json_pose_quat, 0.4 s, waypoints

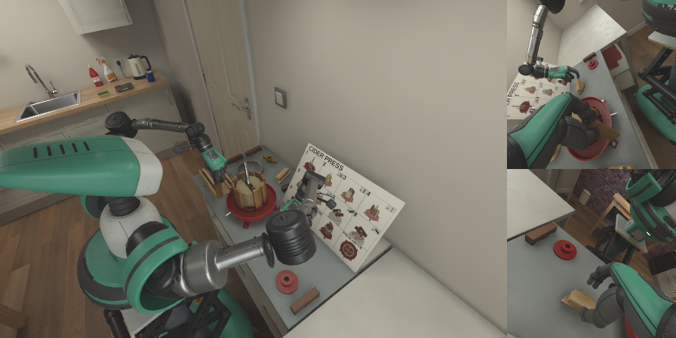R 465 -253 74, 0 -1 -100, -98 19 0, 44, tips 15 18 124, 24 76 125, 6 76 125, -10 40 66, -21 38 59. L 387 90 196, -1 9 -100, -2 100 9, 6, tips 14 -36 124, 23 -57 125, 5 -56 125, -10 -43 56, -22 -42 51. Base. Camera 59 -579 831, 48 60 -64, 72 -69 -11
{"right": {"position": [0.465, -0.253, 0.074], "rotation": [0.003, 0.635, -0.773, 0.001], "gripper": 0.044, "thumb": [0.015, 0.018, 0.124], "index": [0.024, 0.076, 0.125], "middle": [0.006, 0.076, 0.125], "ring": [-0.010, 0.040, 0.066], "little": [-0.021, 0.038, 0.059]}, "left": {"position": [0.387, 0.090, 0.196], "rotation": [0.003, 0.009, -0.999, -0.047], "gripper": 0.006, "thumb": [0.014, -0.036, 0.124], "index": [0.023, -0.057, 0.125], "middle": [0.005, -0.056, 0.125], "ring": [-0.010, -0.043, 0.056], "little": [-0.022, -0.042, 0.051]}, "base": [0.000, 0.000, 0.000]}

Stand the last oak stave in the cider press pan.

{"right": {"position": [0.464, -0.253, 0.075], "gripper": 0.043, "thumb": [0.015, 0.017, 0.124], "index": [0.024, 0.077, 0.125], "middle": [0.006, 0.077, 0.125], "ring": [-0.010, 0.040, 0.065], "little": [-0.021, 0.039, 0.059]}, "left": {"position": [0.383, -0.027, 0.200], "rotation": [0.009, -0.253, -0.963, -0.090], "gripper": 0.000, "thumb": [0.017, -0.056, 0.116], "index": [0.021, -0.048, 0.122], "middle": [0.005, -0.046, 0.120], "ring": [-0.010, -0.043, 0.055], "little": [-0.021, -0.042, 0.051]}, "base": [0.001, 0.000, -0.001]}
